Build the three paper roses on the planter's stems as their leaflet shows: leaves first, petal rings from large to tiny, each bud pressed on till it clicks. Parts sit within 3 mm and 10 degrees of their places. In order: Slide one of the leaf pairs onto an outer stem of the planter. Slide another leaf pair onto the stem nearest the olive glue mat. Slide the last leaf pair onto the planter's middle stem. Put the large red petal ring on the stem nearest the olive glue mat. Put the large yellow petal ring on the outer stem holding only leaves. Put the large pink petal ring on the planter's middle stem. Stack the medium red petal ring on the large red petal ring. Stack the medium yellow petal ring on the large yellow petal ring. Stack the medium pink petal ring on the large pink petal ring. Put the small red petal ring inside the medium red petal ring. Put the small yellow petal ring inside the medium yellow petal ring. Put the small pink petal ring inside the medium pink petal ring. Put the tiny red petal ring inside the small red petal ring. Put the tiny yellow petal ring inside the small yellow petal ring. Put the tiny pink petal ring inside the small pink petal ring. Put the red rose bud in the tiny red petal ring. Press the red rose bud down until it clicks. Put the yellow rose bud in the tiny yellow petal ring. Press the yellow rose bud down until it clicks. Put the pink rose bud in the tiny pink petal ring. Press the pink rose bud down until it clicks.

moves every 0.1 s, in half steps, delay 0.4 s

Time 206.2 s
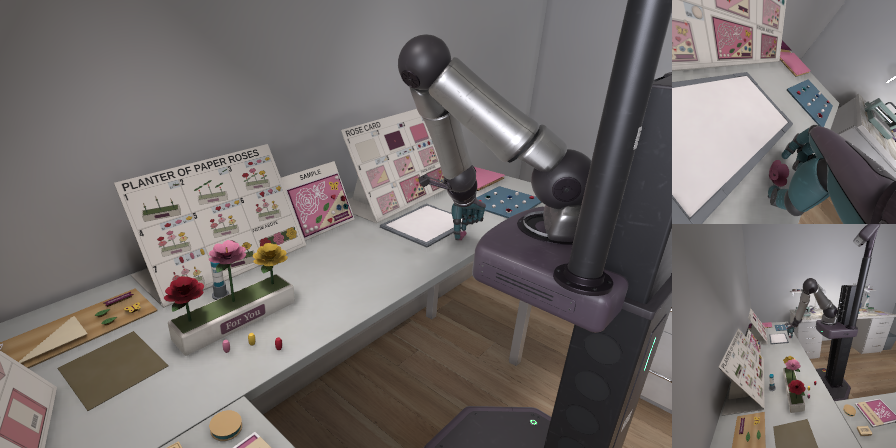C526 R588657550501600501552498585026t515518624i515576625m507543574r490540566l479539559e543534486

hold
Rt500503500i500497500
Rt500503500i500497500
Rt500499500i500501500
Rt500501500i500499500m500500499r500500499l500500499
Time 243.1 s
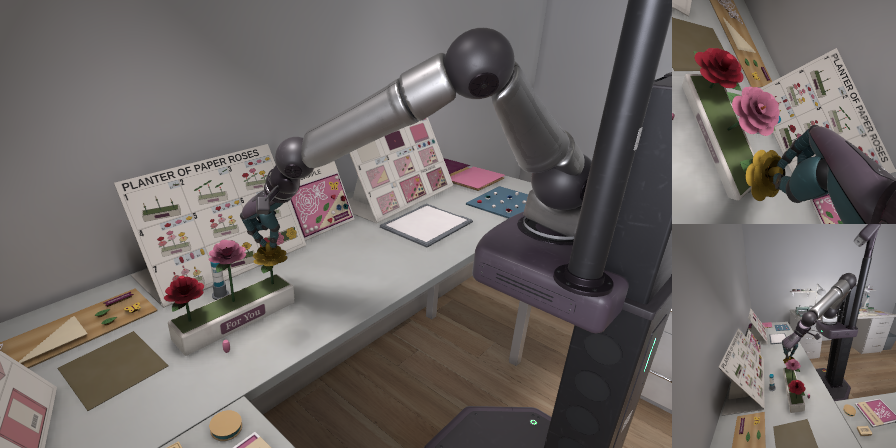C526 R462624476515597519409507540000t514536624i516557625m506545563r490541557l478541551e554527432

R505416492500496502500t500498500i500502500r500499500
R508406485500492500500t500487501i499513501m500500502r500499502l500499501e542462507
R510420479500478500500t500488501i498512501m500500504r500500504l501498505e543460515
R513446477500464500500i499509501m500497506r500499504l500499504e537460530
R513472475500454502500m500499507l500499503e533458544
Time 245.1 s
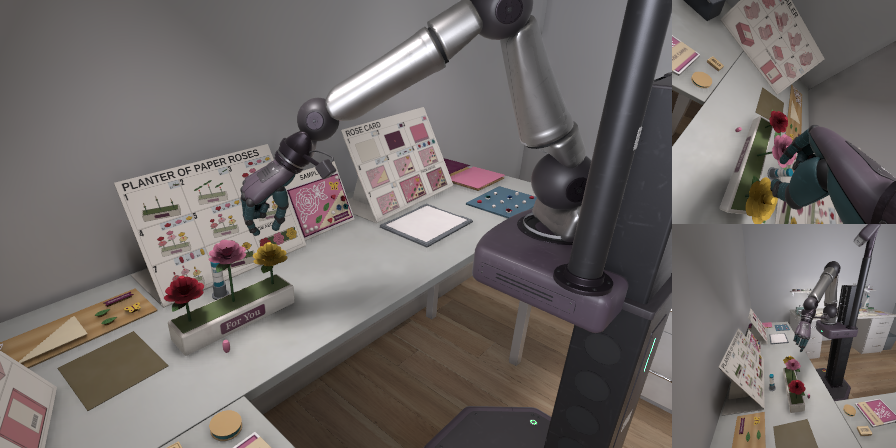C526 R464607458493597523411504455013t515527624i515566625m506543574r490540566l478539559e568510461

R449620448
R449628450
R451626452498498502500
R455620455
R464598464
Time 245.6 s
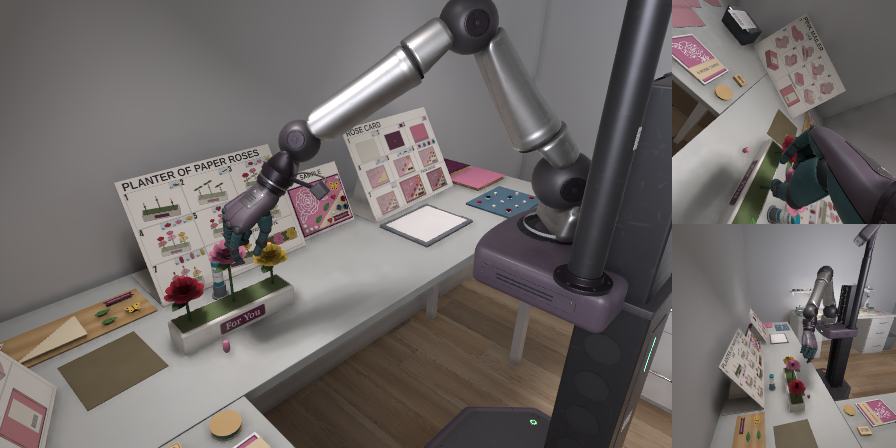C526 R456617446486597520424502435013t515527624i515566625m506544574r490540566l478539559e556517467

R473574473
R484544482500500504500
hold
Rl500500501
hold
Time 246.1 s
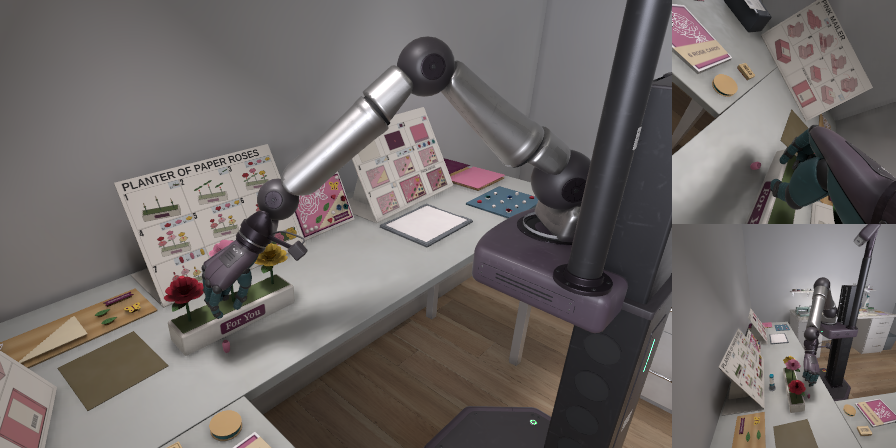C526 R446641437485597518425501433013t515527624i515566625m506544574r490540566l478539559e540534465

hold
hold
R504516500
R502534500
R502544500
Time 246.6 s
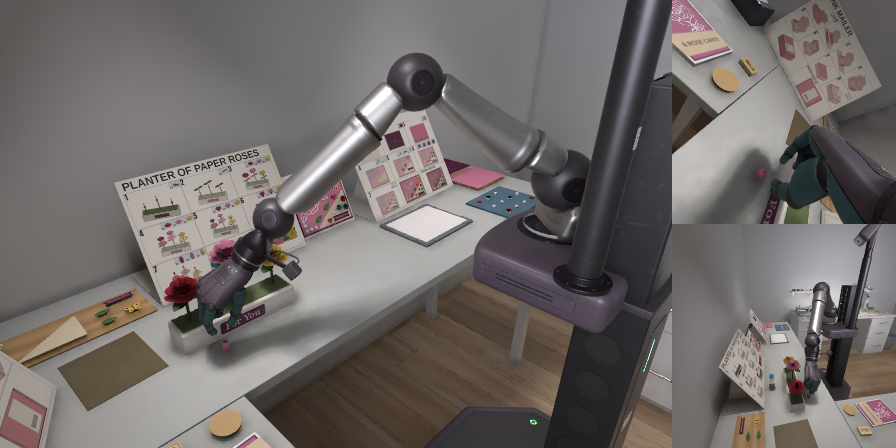C526 R444647435484597518425500433013t515527624i515566625m506544574r490540566l478539559e536539464

R502542500
R502536500
R504528500
R502518500
hold
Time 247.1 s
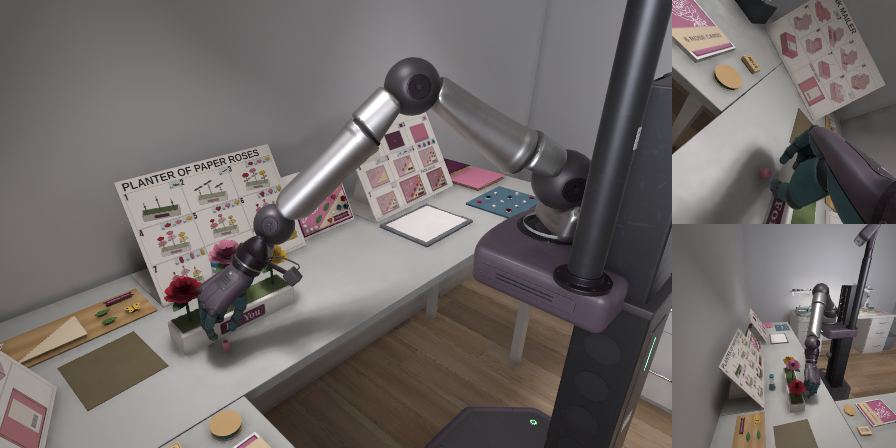C526 R444651435484597518425500433013t515527624i515566625m506544574r490540566l478539560e535542464

hold
hold
hold
Rt500505500i500495500
R504500500
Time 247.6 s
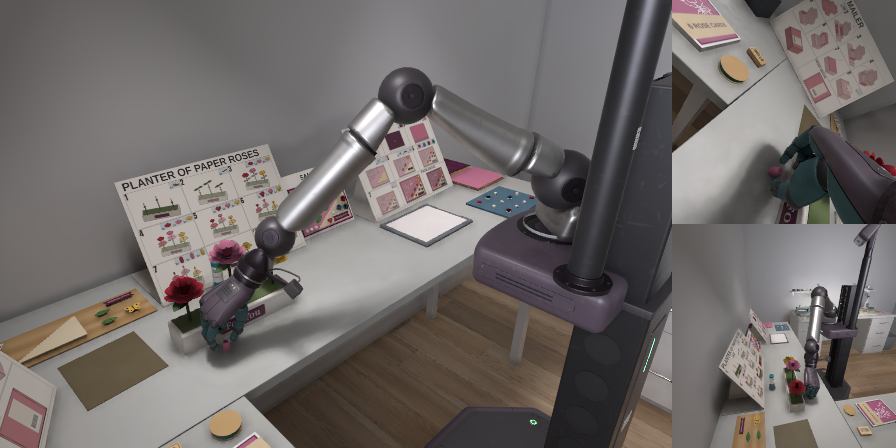C526 R444657435483597518425500433013t515527624i515566625m506544574r490540566l478539560e533545465

Rt500505500i500495500
Rt500505500i500495500
Rt500504500i500495500
Rt500505500i501494500
Rt500503499i500496499r500500499l501500499
Rm500500498r500500498l501500498
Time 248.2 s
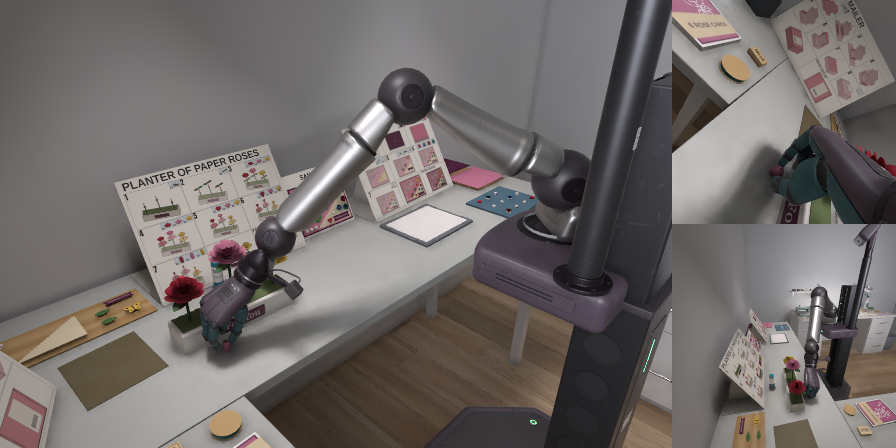C526 R444657435483597518425500433006t515532624i515561626m506544574r490540566l478539560e533546466

Rm500500497r500500497
Ri501498499l500500498
hold
hold
R502478498
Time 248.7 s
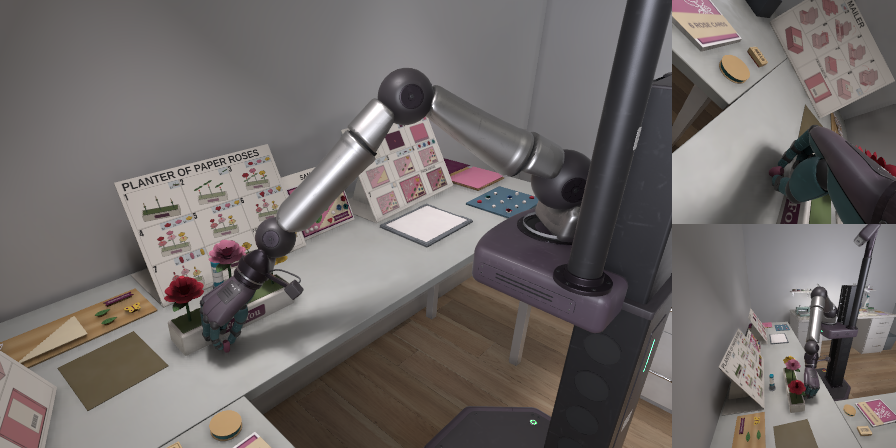C526 R444657435483597518425500433003t515533625i516559626m506544574r490540565l479539559e533546466

R502456498
R502420498e528452481
R504392500e541436476
R502366500
R504354500
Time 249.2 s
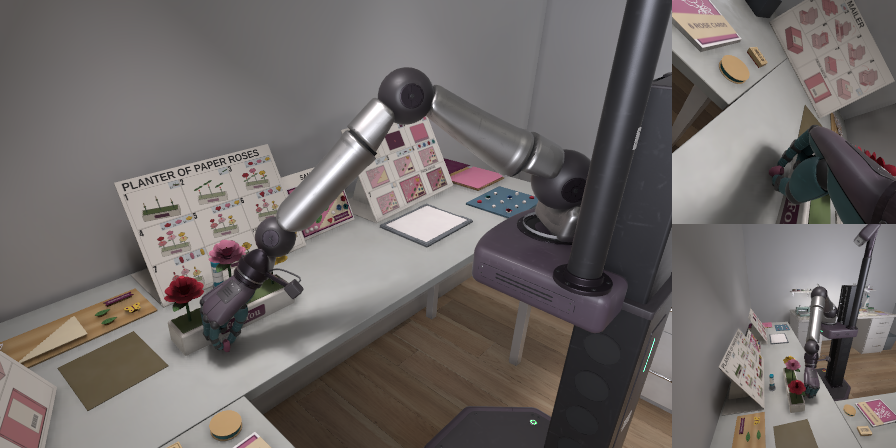C526 R444656435483597518425500433003t515533624i516559626m506544571r490540563l479540557e533545465

R502346500
R502346502t502503499i500498499m500500499r500501499
R503356506500506500500
R503372512500514500500
R502406522498526500500
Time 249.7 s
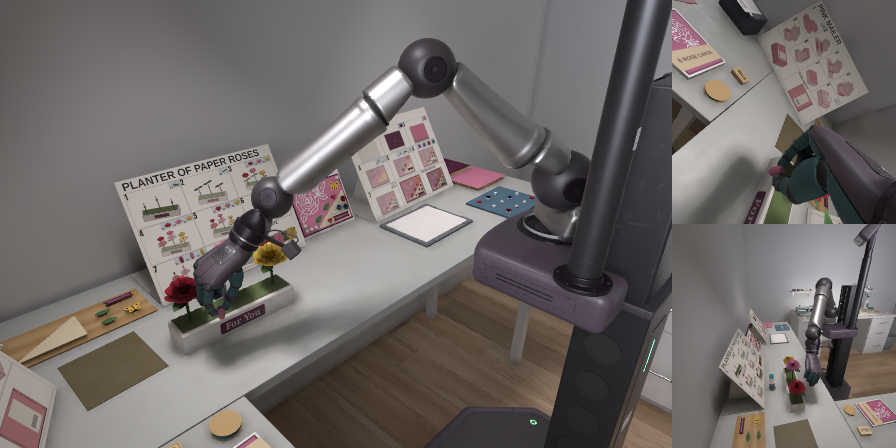C526 R444634435483597518426500433003t515533624i516559626m506544571r490540563l479540557e541533462

R501440530498538500500
R502470536498546500500
R502486540500552502500
R500492540500552502500
R499494542500554502500
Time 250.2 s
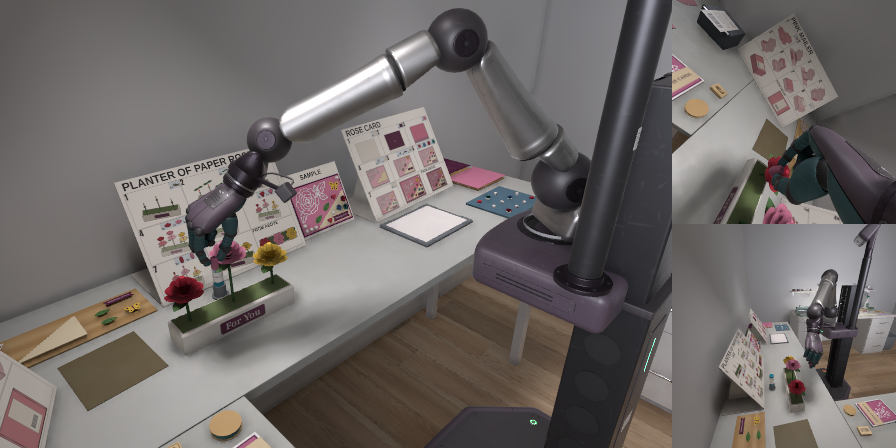C526 R444609437485597519420499440003t516534624i516560625m507544571r490541562l479540557e551522458

R499496542500552502500
R501496542500554502500t499502499i500497499
R501494542500552502500
R501494542500554502500e500532428
R499492542502552502500e495538431
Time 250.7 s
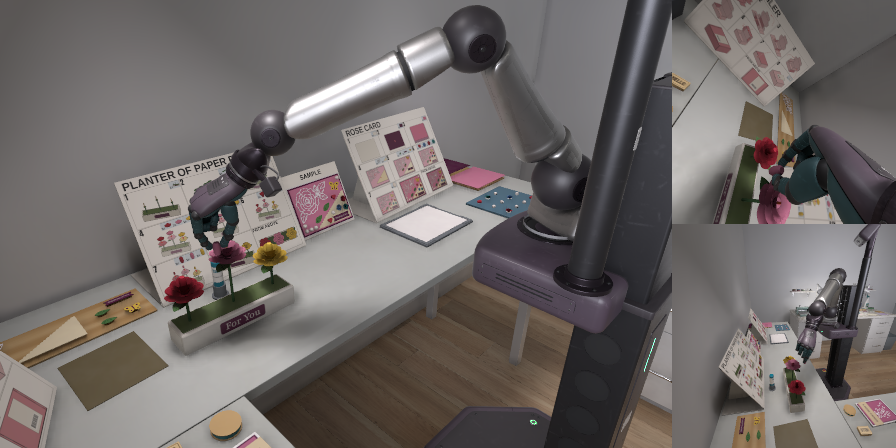C526 R444607445491597522406499467003t516534624i516560625m507544570r490541562l479540557e555521447

R499494542502552502500e491542435
R500496536502550502500
R501500530500546502500
R502512522500534502500
R502522518
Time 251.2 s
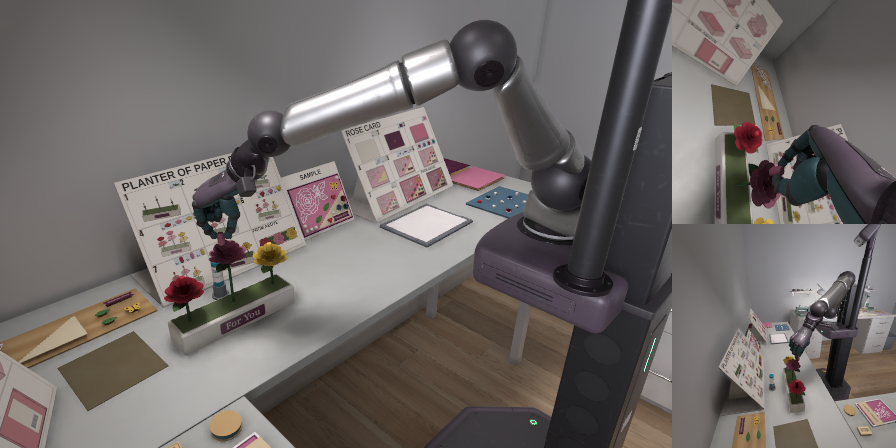C526 R444606454499597523400498507003t515533624i516559625m507544570r490541562l479540557e555525434

R503520512
hold
hold
hold
hold
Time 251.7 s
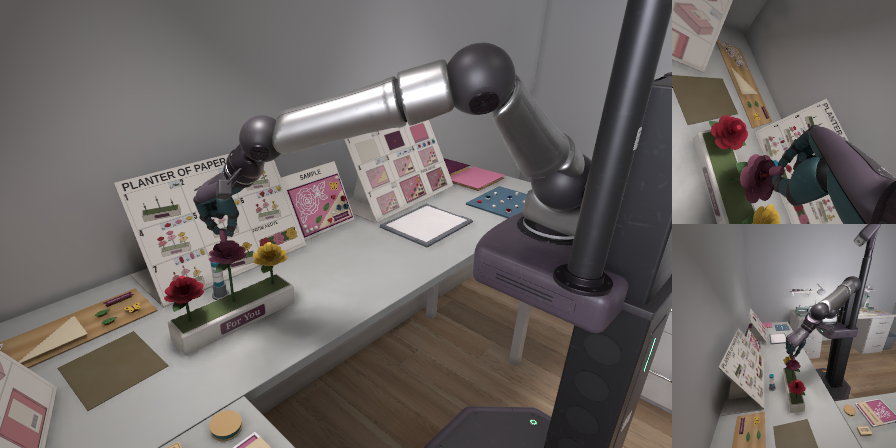C526 R444607459504597523405496531003t515533624i516559625m507544570r490541562l479540557e553532426

R504502500502500500500
R506506499504500502500
R506510499
R506512499
R504514500
R504514500
hold
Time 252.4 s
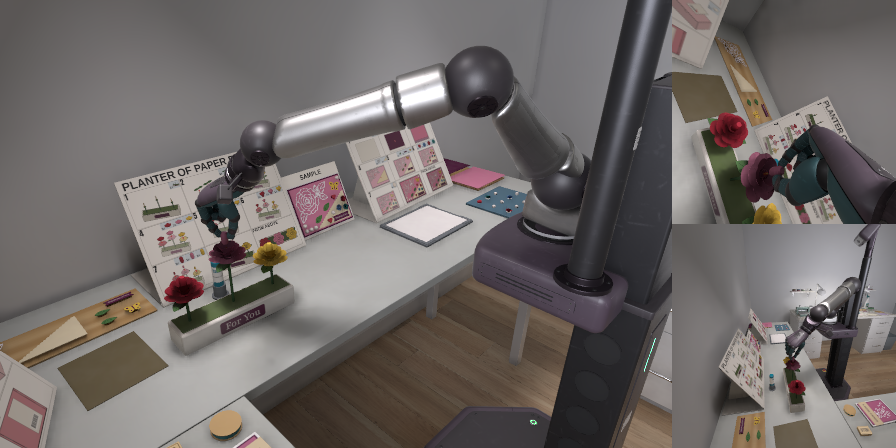C526 R444609460504597523405496532003t515533624i516559625m507544570r490541562l479540557e552533425

R502504500t501503500i500498500
hold
hold
hold
hold
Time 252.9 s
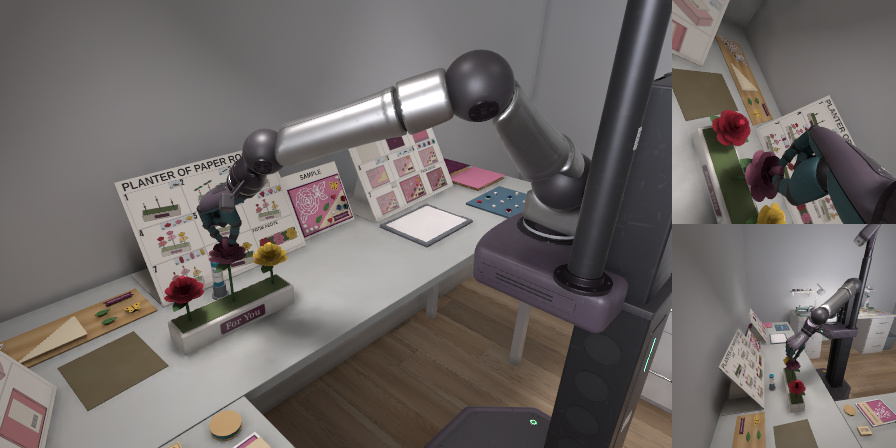C526 R444612460503597524405495531003t515533624i516559625m507544570r490541562l479540557e552534424

hold
R504496500t500501500i500498500
Rt499500500i500499500
R504494500t500498500i500502500
R502496500t500497500i500503500
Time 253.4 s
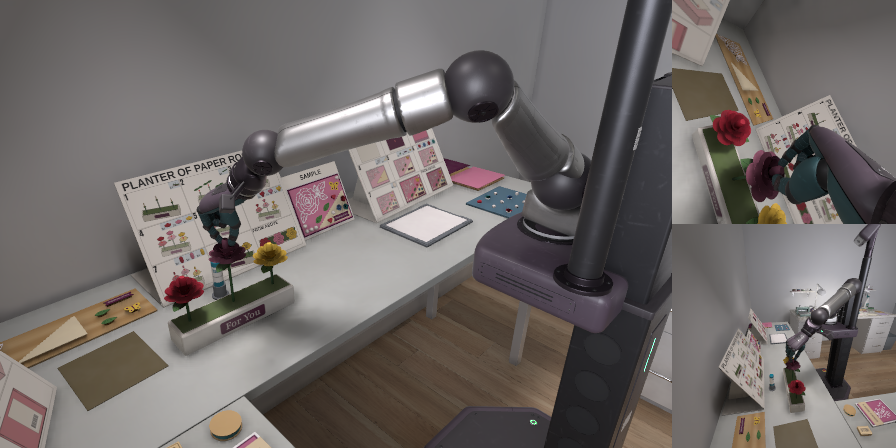C526 R444613460503597524405495531003t515534624i516560626m507544570r490541562l479540557e552534424

hold
Rt500499500m500500501r500500501l500500501
Rm500500502r500500502
Rl500500502
Rt500506500i501493500m500500503r500499503
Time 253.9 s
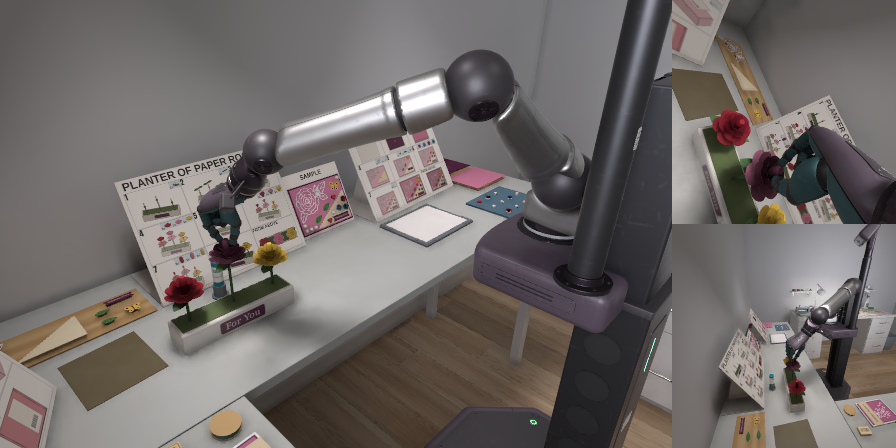C526 R444612460503597524405495531006t515531625i516562626m507544570r490541562l479540557e552534424

hold
Rt500506500i501492499l500500501
Rt500503499
Rt501510497i501489496m500500498r500500498l500500499
Rt502516494i502484494m500500497r500500497l501500497
R504500500t502517494i503483493
R504502500t502518494i503482494m500500497r500500497l501501497
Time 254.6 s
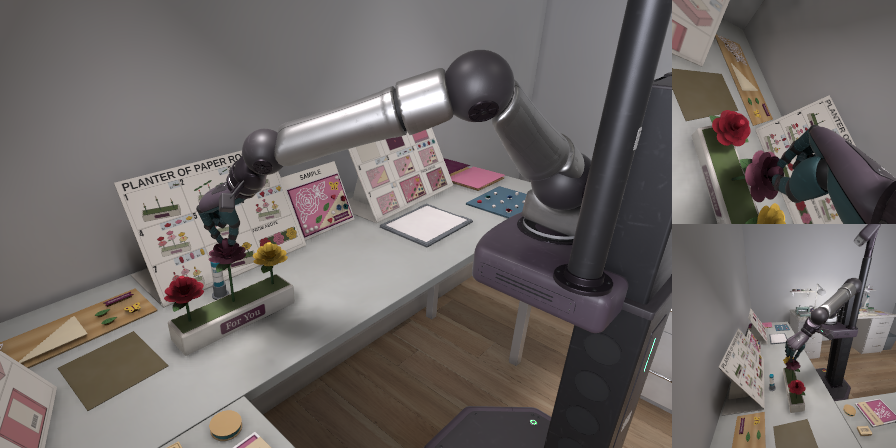C526 R444612460503597524405495531003t515534625i516559627m507544574r490540566l479539559e552534424

R504506500t502517494i503482493m500500497r500500497
R504508498t502515495i503484494m500500497l500500498
R506512499t502517494i503482493m500500497r500500497l500500498
R506514499m500500497l500500498
R506518499m500500497r500500497l500501498
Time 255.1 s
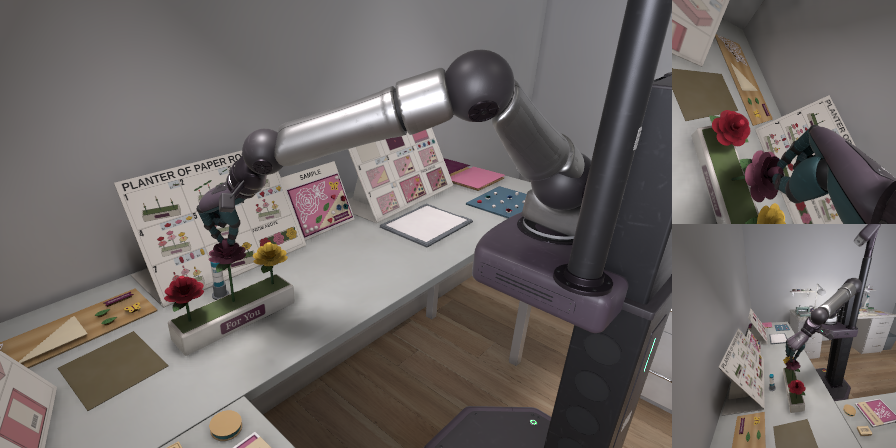C526 R444612460503597524405495531001t515535624i516557626m507544571r490540563l479540556e552534424

R506520501m500500497l500501498
R506520501
Rt504516495m500501497r499501499l500501498
hold
R506512501
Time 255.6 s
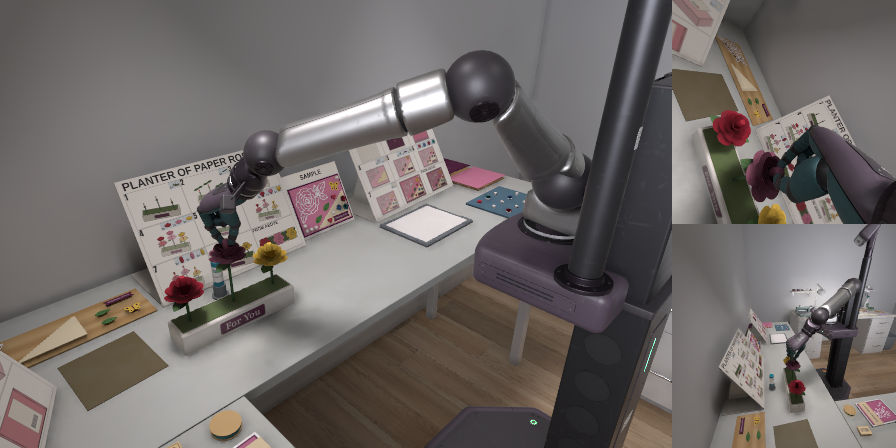C526 R444613460502597525405494531001t514535624i516558626m507544566r491540559l479540553e552534424

R504506500r500501499
R504498500
R502494500
R504494500r500502499
hold
R504496500
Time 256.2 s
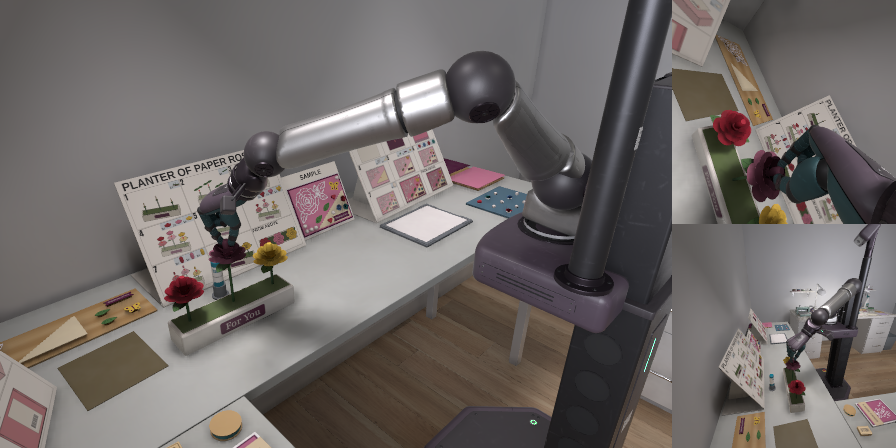C526 R444613460502597525405494531001t514535624i516558626m507545563r490541557l478542551e552534423

hold
hold
R504478500t502508498i502491497
R504458500t499500500i500501500
R504428500498498500500t500497500i500503500
R504412500494496501500t499492501i498509501m500500501
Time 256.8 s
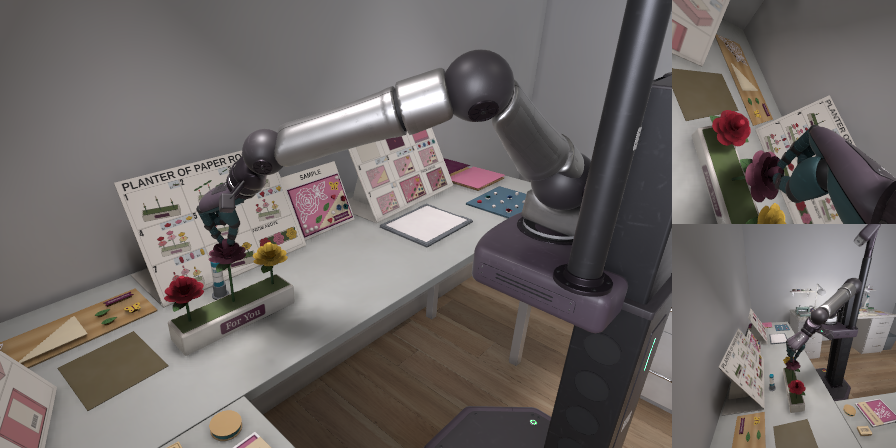C526 R444612460503597524405495531001t515536624i516557626m507545563r490543556l478542551e552534424

R504406504484490500500t500482501i499518500m500500502r500499502l500499501
R503410506474482501500t500473500i499524500m500499507r500498506l501498505
R503418506468478500500t500474500i499526499m500499504r500498505l500498504
R503426506468478500500i500517499m500499508r500497505l501498504
R502440504474482501500r500498503l500499504
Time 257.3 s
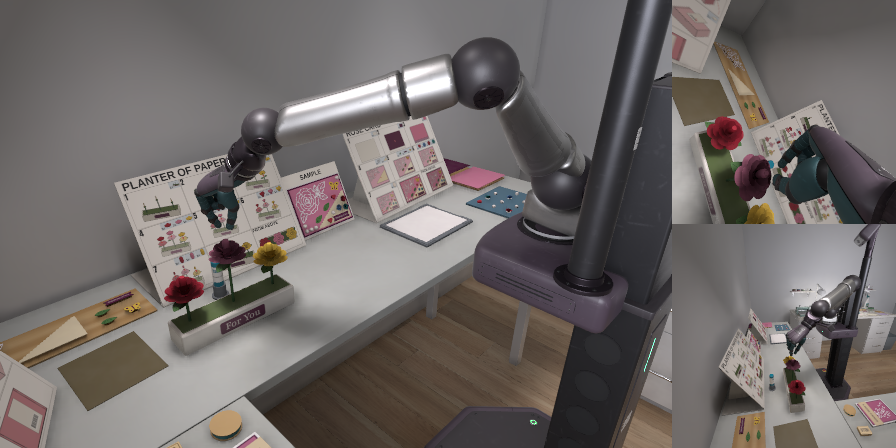C526 R444602460503597523405495530005t515533624i515561626m507545563r490543556l478542551e554530426

R502454502480486502500m499500505r500499503
Rl500501503
Rr500500502l500500502
Rm500500501r500501502
hold
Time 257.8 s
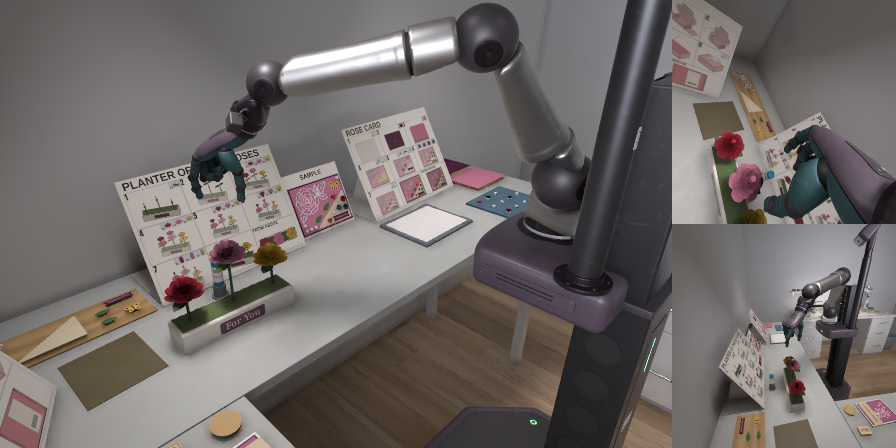C526 R444588460500600504402500518047t514505625i515589625m507544572r490539563l479539557e558520441

hold
hold
hold
hold
hold
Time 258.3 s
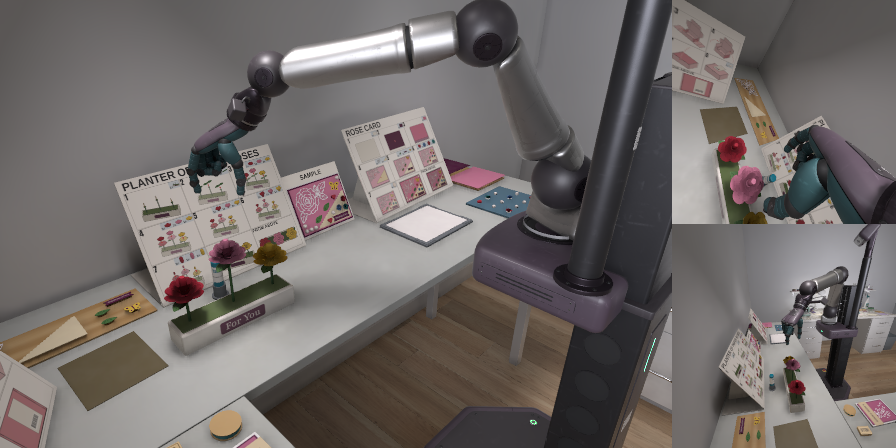C526 R444586460500600500401500516047t515504625i515589625m506544574r490540566l478539560e558518445

hold
hold
hold
hold
hold
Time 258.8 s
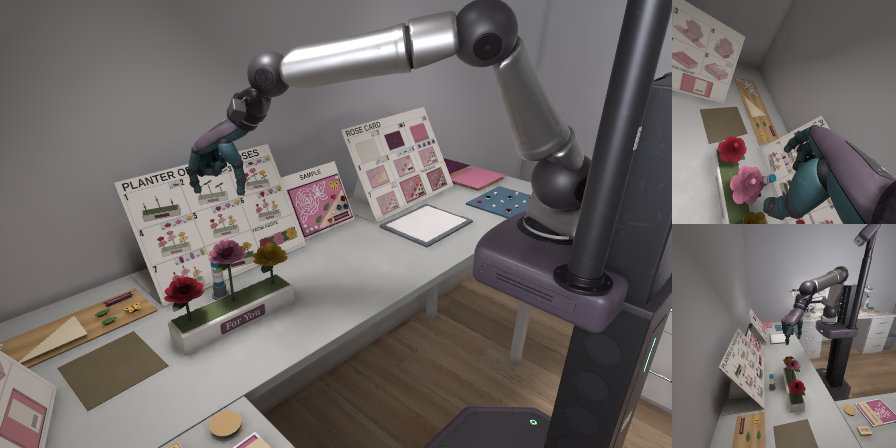C526 R444586460500600500401500516047t515504625i515589625m506544574r490540566l478539560e558518445

done
